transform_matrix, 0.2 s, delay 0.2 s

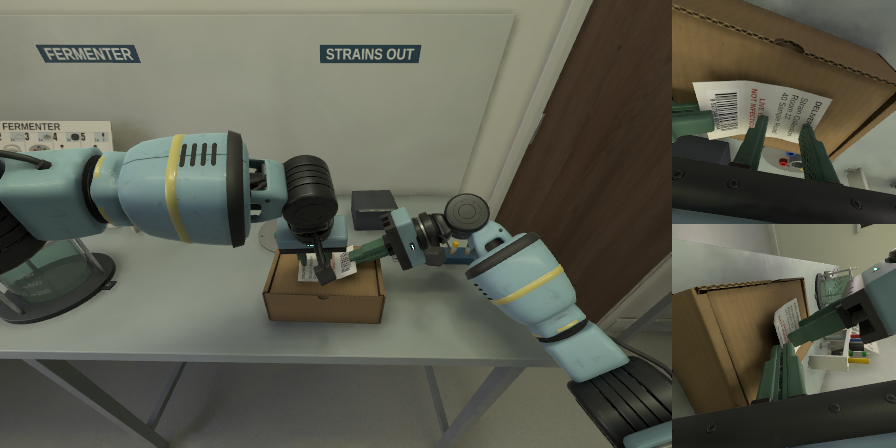R 584 -38 927, -4 90 -43, -1 43 90, 1. L 586 41 922, 38 2 -92, -5 100 0, 35. Base. Head 0 36. Camera 219 0 1273, 81 0 -59, 0 -100 0
right matrix: -0.999 -0.014 -0.038 0.584 -0.041 0.426 0.904 -0.038 0.004 0.904 -0.427 0.927; gripper: 0.001
left matrix: -0.923 -0.052 0.381 0.586 -0.049 0.999 0.018 0.041 -0.382 -0.002 -0.924 0.922; gripper: 0.035
base: 0.000 0.000 0.000
head: 0.003 0.629

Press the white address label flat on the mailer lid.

right matrix: -0.999 -0.014 -0.038 0.585 -0.041 0.424 0.905 -0.043 0.004 0.906 -0.424 0.929; gripper: 0.015
left matrix: -0.924 -0.051 0.379 0.586 -0.047 0.999 0.021 0.041 -0.380 0.001 -0.925 0.918; gripper: 0.036
